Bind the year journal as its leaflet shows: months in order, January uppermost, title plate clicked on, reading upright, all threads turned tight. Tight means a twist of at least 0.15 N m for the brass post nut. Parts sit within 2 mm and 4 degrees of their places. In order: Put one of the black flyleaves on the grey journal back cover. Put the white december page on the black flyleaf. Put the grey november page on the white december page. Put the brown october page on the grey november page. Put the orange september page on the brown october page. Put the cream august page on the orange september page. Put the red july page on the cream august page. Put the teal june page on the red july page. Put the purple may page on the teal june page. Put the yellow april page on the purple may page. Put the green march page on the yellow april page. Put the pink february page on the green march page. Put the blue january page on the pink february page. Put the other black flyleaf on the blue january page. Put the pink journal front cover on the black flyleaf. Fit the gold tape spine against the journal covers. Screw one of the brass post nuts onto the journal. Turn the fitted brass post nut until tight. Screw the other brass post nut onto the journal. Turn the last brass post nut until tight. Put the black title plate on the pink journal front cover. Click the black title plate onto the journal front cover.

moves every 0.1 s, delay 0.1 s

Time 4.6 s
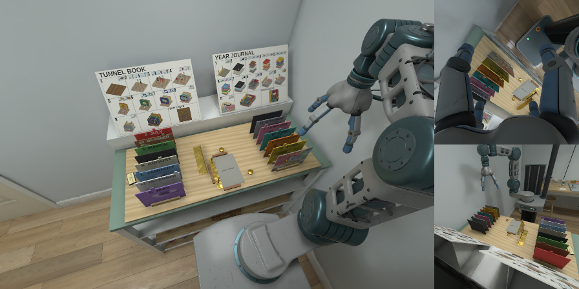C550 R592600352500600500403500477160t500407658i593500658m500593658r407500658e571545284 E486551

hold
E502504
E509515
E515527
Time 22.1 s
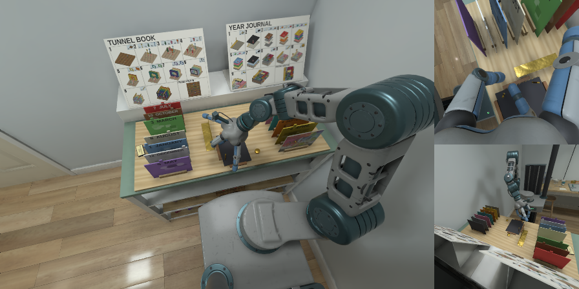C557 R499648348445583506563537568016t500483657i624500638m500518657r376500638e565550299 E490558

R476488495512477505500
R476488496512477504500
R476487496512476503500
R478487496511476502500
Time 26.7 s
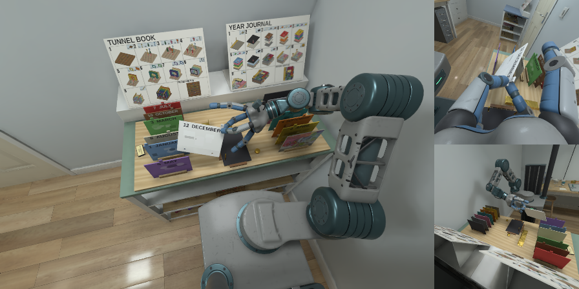C557 R510627350407534486506551586000t500494656i597500656m500509656r403500656e584563319 E490558

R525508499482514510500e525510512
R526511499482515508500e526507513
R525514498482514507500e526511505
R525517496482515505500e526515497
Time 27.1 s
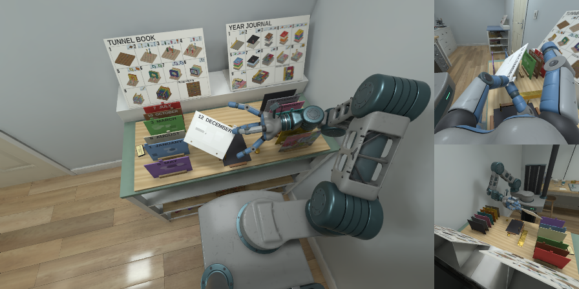C557 R521631349402519501514573567000t500494656i597500656m500509656r403500656e595567322 E490558

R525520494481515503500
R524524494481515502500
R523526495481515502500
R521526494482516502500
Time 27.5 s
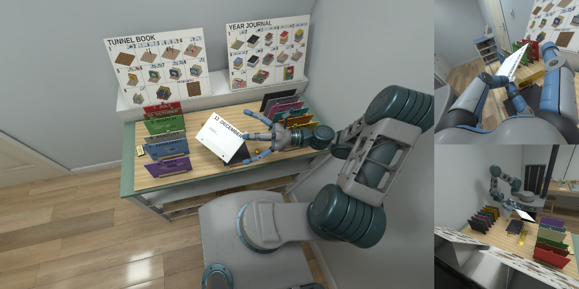C557 R532640348403517518523589539000t500494656i597500656m500509656r403500656e606573318 E490558

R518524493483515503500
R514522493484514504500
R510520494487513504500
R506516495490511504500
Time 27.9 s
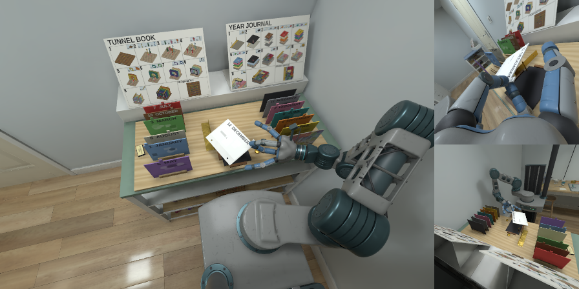C557 R538650345408517535523597513000t500493656i597500656m500509656r403500656e614581314 E490558

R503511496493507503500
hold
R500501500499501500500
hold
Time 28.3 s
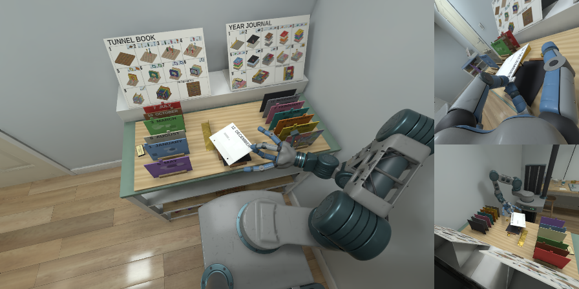C557 R539653345410517540520598505000t500493656i597500656m500509656r403500656e617584313 E490558

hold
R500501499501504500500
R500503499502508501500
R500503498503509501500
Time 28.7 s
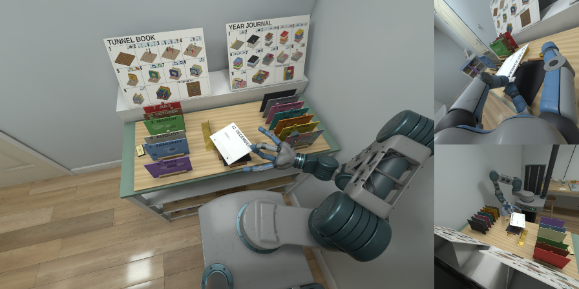C557 R539654345413516546520598505000t500493656i597500656m500509656r403500656e618586312 E490558

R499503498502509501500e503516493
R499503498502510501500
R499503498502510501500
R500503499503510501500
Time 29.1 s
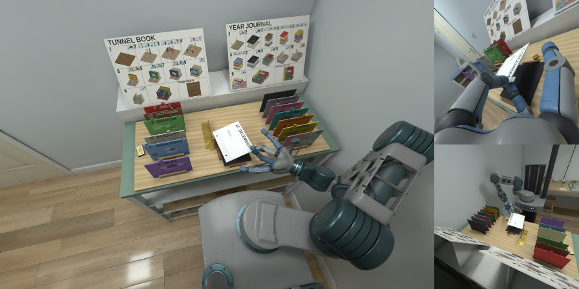C557 R539655344420513558520598505000t500493656i597500656m500509656r403500656e619594309 E490558

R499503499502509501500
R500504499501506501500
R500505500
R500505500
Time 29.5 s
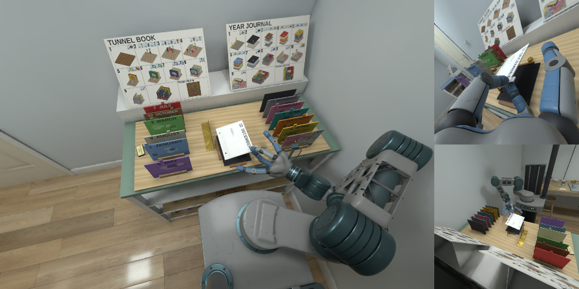C557 R539657344425511565519598505000t500493656i597500656m500509656r403500656e620601308 E490558

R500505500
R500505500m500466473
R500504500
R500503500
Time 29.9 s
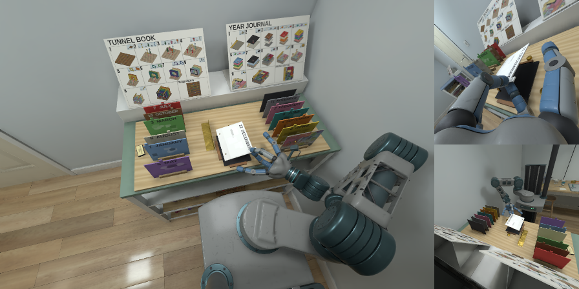C557 R539659344425511565519598505000t500493656i597500656m500509656r403500656e620603308 E490558

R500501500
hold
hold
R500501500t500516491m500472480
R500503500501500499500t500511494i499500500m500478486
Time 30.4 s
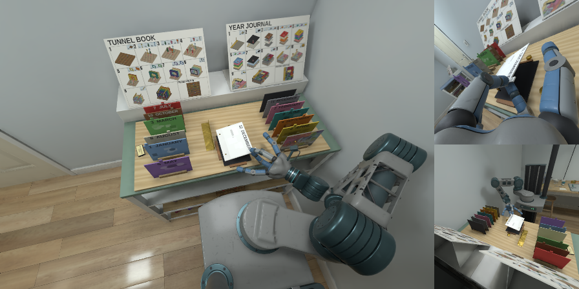C557 R539659344425511565519598505000t500493656i597500656m500509656r403500656e620604309 E490558

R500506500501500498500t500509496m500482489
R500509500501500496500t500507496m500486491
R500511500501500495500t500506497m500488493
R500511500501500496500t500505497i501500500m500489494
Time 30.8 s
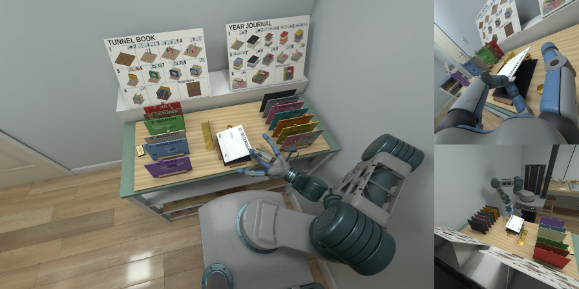C557 R539663344426514565524597507000t500492657i596500656m500509657r403500656e620605309 E490558

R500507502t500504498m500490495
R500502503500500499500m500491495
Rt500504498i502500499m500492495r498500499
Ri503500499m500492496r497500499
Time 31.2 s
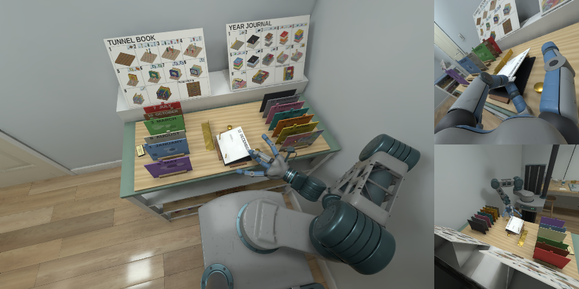C557 R539665345426515565526596508000t500492657i597500656m500509657r403500656e620606310 E490558

Ri504500498r496500498
Rt500503498i504500498m500493496r495500498
Rt500502499m500494497r497500499
R500500500499500498500t500501500i499500500m500498499r501500500
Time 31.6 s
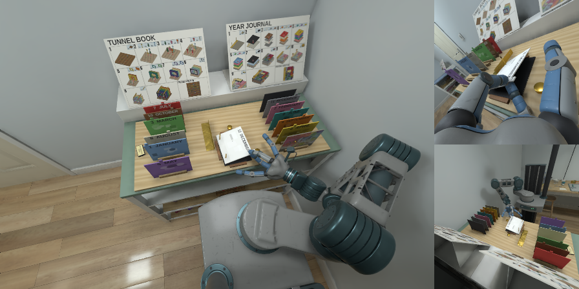C557 R539665345426515565526596507000t500491657i602500654m500509657r398500654e620606310 E490558

R500500500497500496500t500499500i498500501m500501500r503500501
R499502501494500493500t500497500m500504500e489475503
R499504501491500490500t500495500m500505500e482462504
R503505501490500488500t500492500i511500494m500508500r489500494e481457501
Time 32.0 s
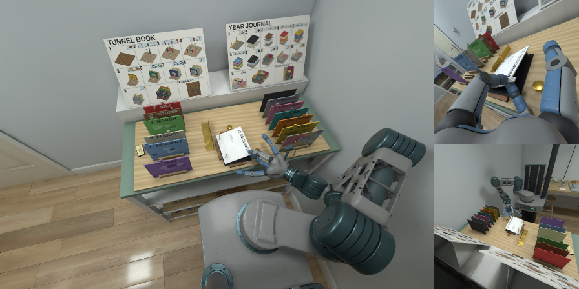C557 R539666345428528563535594499005t500489657i600500655m500513657r401500655e615596311 E490558

R507505502491500489500i515500491m500506500r485500491e484458499
R509503502492500491500i515500491r485500491e484462494
R510498503493500492500t500499500i514500490m500501500r487500491e481459488
R510493503494500492500i511500491r490500492e478456483
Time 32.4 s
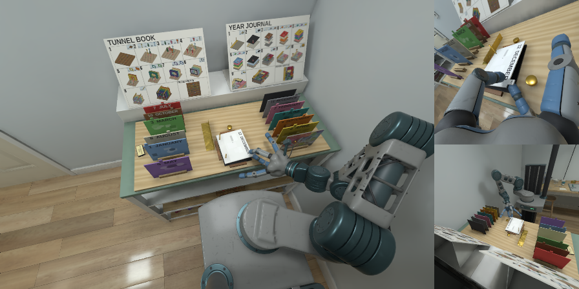C557 R543668346433545559548587488017t500482657i616500645m500519657r385500646e608579308 E490558

R510490503494500493500i508500493r491500493e476459478
R508490501496500495500e482471479
R505491500m500499500e491483484
R502495499i501500499r499500499
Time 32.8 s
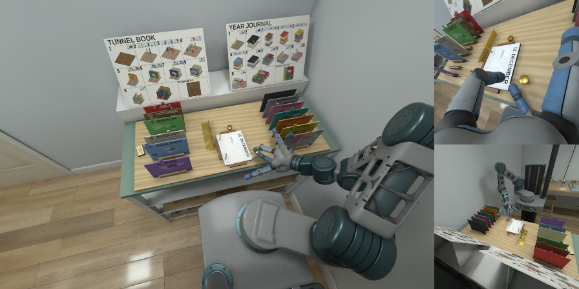C557 R546664346436553556554583483017t500483657i623500639m500519657r376500639e601566301 E490558

R501498500m500499500
hold
R500500500
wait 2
R496491515501492493500e480481497
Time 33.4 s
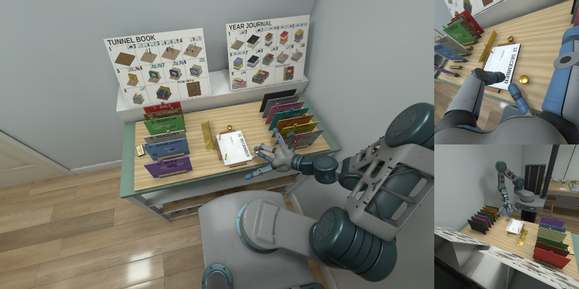C557 R547663346436553556554583484016t500483657i624500638m500518657r376500638e601566300 E490558

R492483530502484485500e463469494
R491479536502481482500e462468490
R494479534502481482500
R498478530502481481500
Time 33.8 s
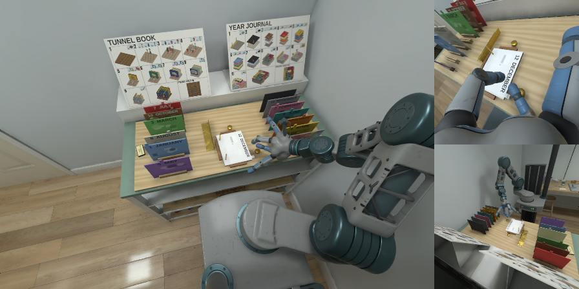C557 R544657357437564543571570499016t500483657i624500638m500518657r376500638e587554298 E490558

R500479528501481481500
R503480525500481482500
R507481522500482482500
R510482519499482481500
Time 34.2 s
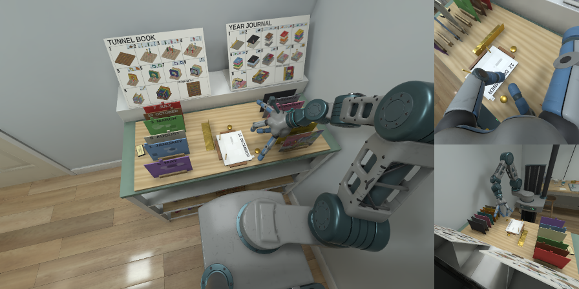C557 R545648368447580527584549523016t500483657i624500638m500518657r376500638e581550299 E490558

R513483515498481481500
R519484511498481481500
R523485507497481481500
R526486506497481482500
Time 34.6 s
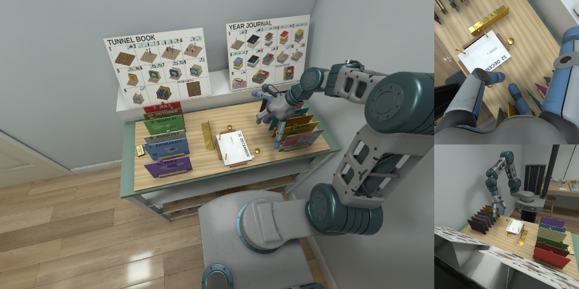C557 R553641373465593513585526546016t500483657i624500638m500518657r376500638e578548303 E490558

R528487509497480483500
R531489513498479484500
R532490517499477486500
R532492522499475489500
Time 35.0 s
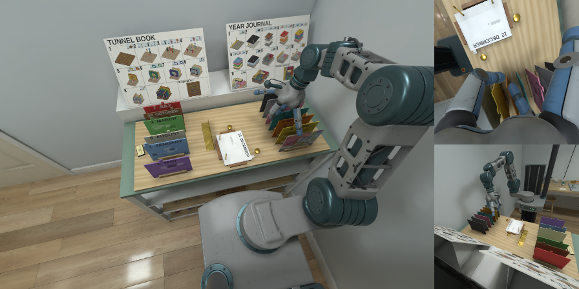C557 R566635378486599502572508569016t500483657i624500638m500518657r376500638e577549309 E490558

R533494526500474491500
R533496531501474494500
R533498533501474497500
R533500536501474499500
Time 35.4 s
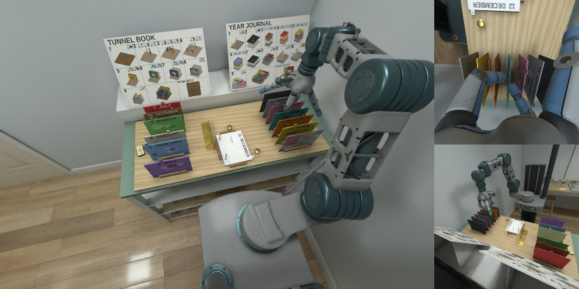C557 R580632389496600499542502591016t500483657i624500638m500518657r376500638e578554321 E490558

R533501538501474500500
R532502539501473501500
R531505539502474501500
R530510537502476501500
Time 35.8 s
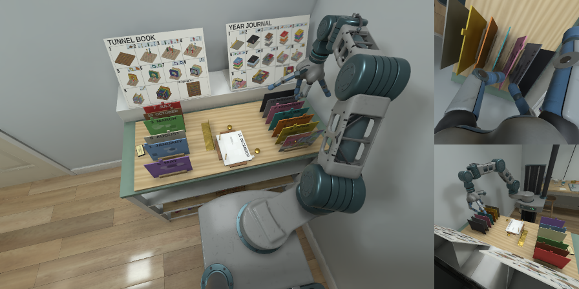C557 R593632405495600499504502600016t500483657i624500638m500518657r376500638e584564338 E490558

R526515532501479501500
R515524520501487500500
R505530508e511528504
R502527499
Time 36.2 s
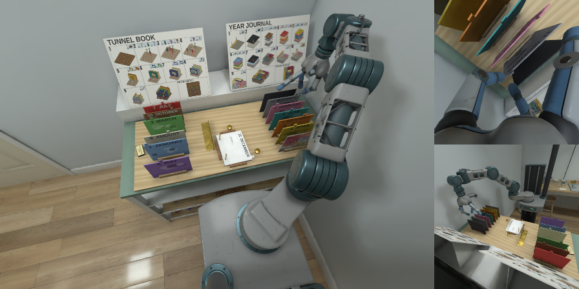C557 R602640415495600498479501598016t500483657i624500638m500518657r376500638e589575347 E490558

R501522499
R498513501
hold
R501501500
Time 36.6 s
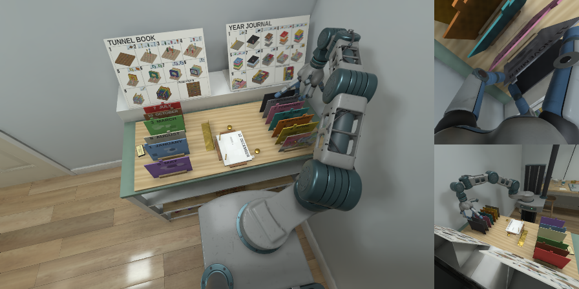C557 R602647416495600499479500598016t500483657i624500638m500518657r376500638e589579347 E490558

hold
R500500500
hold
hold
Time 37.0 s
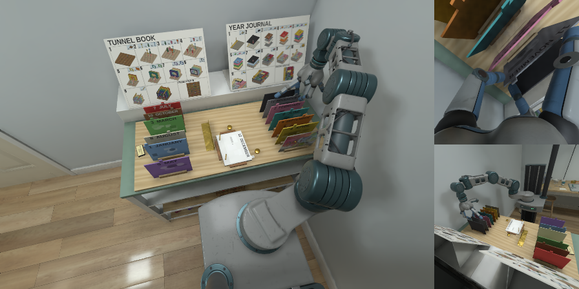C557 R602647416495600499479500598016t500483657i624500638m500518657r376500638e590579346 E490558

hold
Rt500505500m500495500
hold
Rt500505500m500495500
Rt500505500m500495500
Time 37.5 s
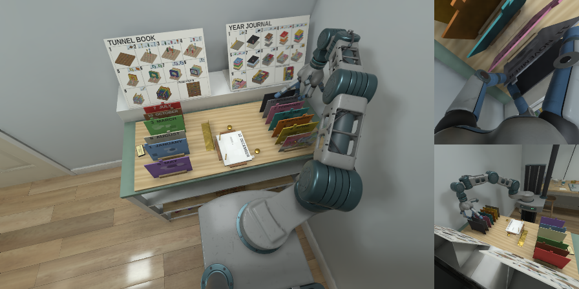C557 R602647416495600499479500598007t500487658i624500638m500513658r376500638e590579346 E490558

Rt500505500m500495500
Rt500505500m500495500
Rt500503500m500497500
Rt500501499i499500501m500498499
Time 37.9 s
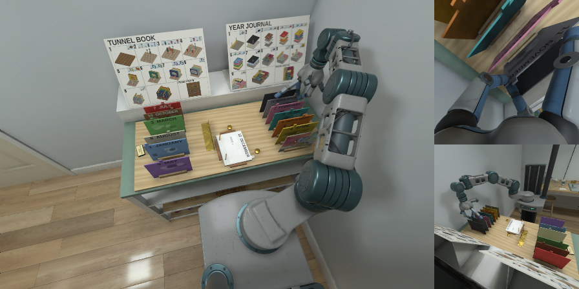C557 R602647416495600499479500598000t500491658i624500638m500510658r376500638e590579347 E490558

R497497499i498500502m500498498r501500501
R492491498500500499500i497500503
R486485497500499497500r502500501
R481480496500499496500
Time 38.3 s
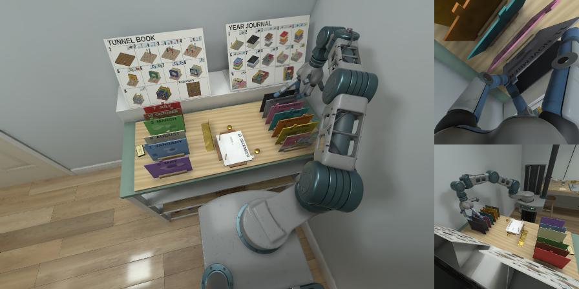C557 R599644415497600499479500598001t500491658i622500640m500510658r377500639e587578345 E490558

R476478495501500496500e478489490
R471477494501500496500r502500502e471477492
R468478492501500495500r500500501e468473492
R466481492500500494500
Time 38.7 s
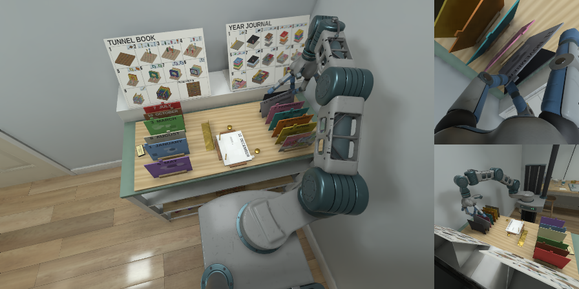C557 R588634413503600501479499598001t500491658i621500641m500510658r379500641e577571341 E490558

R467484491500500494500r501500501
R467488492500500495500
R472491493500500496500r500500499
R478495494500500496500r501500500
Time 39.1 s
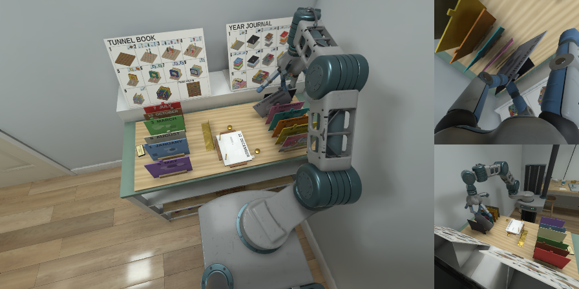C557 R574628410509600502479500598001t500491658i621500641m500510657r380500641e566562338 E490558

R485498496
R493499498500500499500
R499500500
Rr499500500
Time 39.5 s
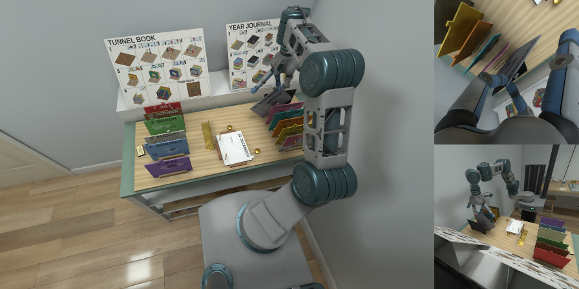C557 R571628409512599502479500598000t500491658i621500641m500510657r381500641e563560338 E490558

hold
R496495499500500499500t500506497m500491495r500500501
R491487498500500498500t500514492i497500502m500479487r505500504
R486479498501500494500t500522485i494500504m500468476r506500505
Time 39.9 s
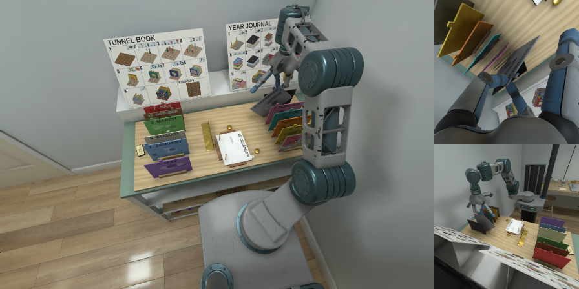C557 R569625409513599503479500598000t500492657i620500641m500509657r380500642e561558338 E490558

R485475498503500488500t500522484i493500505m500467474r507500505
R486475494505501483500i493500505r507500505
R489477489507503480500i493500505r507500505
R491480483510507486500t500521486i493500505r507500505
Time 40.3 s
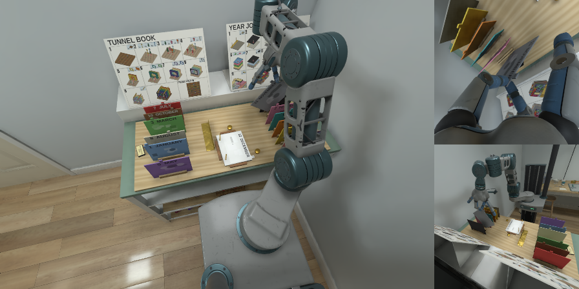C557 R564614407533594510480497598000t500493656i612500647m500508656r388500648e547551337 E490558

R488482476514511498500i493500505r507500505
R488485471516513508500i493500504r505500503
R488487470515512513500i493500504r502500501
R487490472514511516500i493500504r499500499
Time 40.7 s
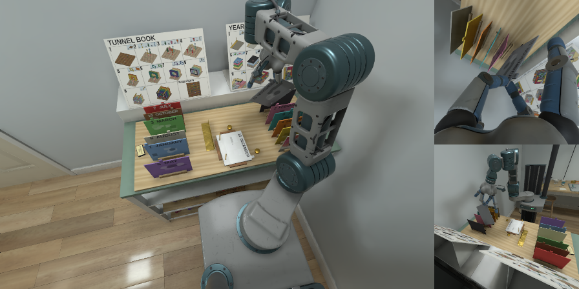C557 R558608396531592525498475597000t500493656i604500652m500508656r395500653e555545317 E490558

R486491473513511518500i493500503r501500500
R488492472512511519500r503500501
R488495473511511520500
R488499474508511521500r505500503
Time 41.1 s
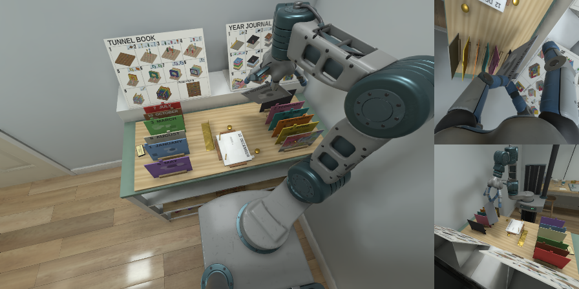C557 R553605385513591539523459588000t500493656i597500655m500508656r397500653e569543295 E490558

R489502474505511522500r506500503
R490505476502511522500
R491507477500512523500
R492510479498512523500
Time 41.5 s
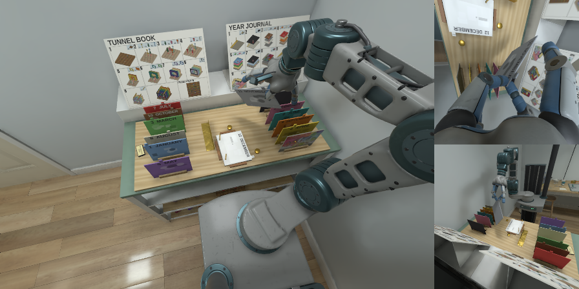C557 R548607375492590544550465580000t500493656i597500655m500508656r402500656e576544279 E490558

R494512480496511522500
R495514482494510522500
R496515484492510523500
R497516486491509523500
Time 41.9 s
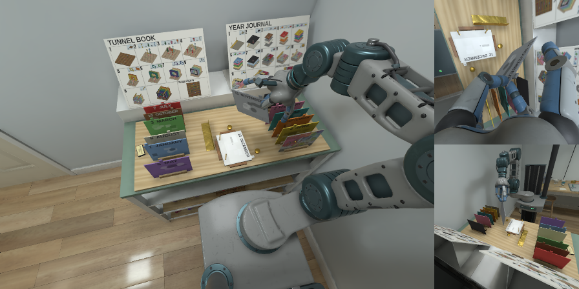C557 R545613368471587540570490571000t500493656i597500655m500508656r403500656e576544272 E490558

R497516487491509522500
R498517487490508521500
R499518488489508521500
R499518490489508522500
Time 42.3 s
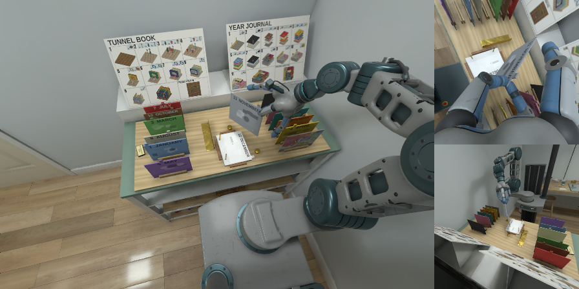C557 R543620362450580534576522561000t500493656i597500655m500508656r403500656e576543277 E490558

R499518490489507522500e515503524
R499519490488507521500e519506526
R500519490488507521500
R499520491489507521500
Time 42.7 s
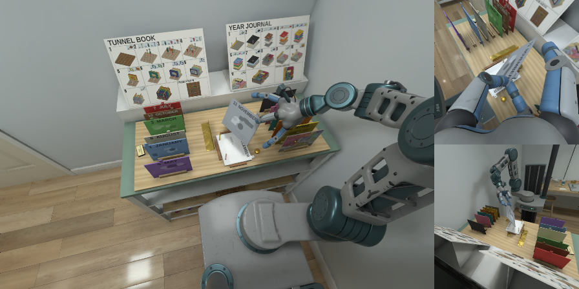C557 R542628358430566528570555546000t500493656i597500655m500508656r403500656e583545287 E490558

R499520490489508520500
R499520489489508520500
R499521489489508521500
R499523489489508521500
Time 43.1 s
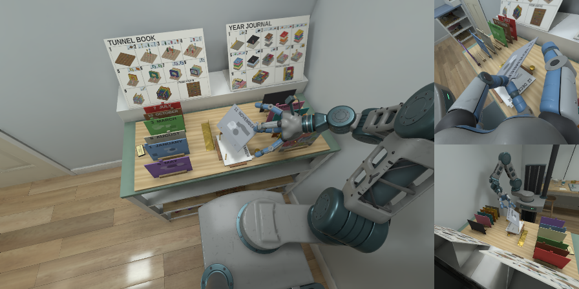C557 R541636353416547528554580527000t500493656i597500655m500508656r403500656e594553300 E490558

R499525487490508520500
R499525486491508519500
R499525487492508518500
R499526488494509515500
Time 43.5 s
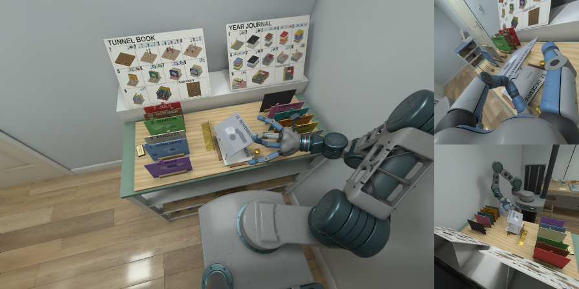C557 R540646348409525534530595510000t500493656i597500655m500508656r403500656e609571310 E490558

R499526488496509511500
R499519491498507506500e514534497
R499509495500503502500
hold
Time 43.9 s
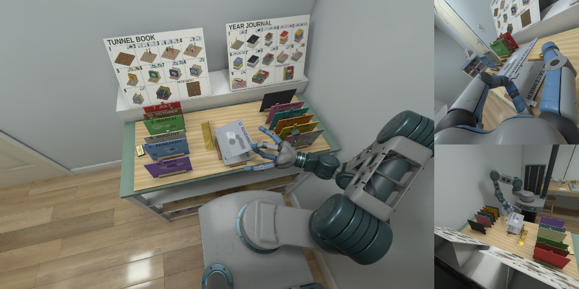C557 R540652345411516542520598505000t500493656i597500655m500508656r403500656e616584311 E490558

hold
hold
R500505500501503502500
R499510499503505503500
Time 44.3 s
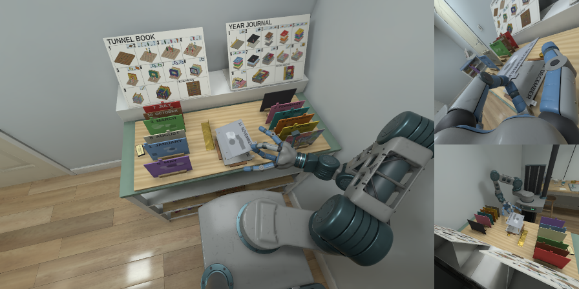C557 R540653345411516544520598505000t500493656i597500655m500508656r403500656e617586311 E490558

R499510499502504502500
R500507499
R500505500
R500505500
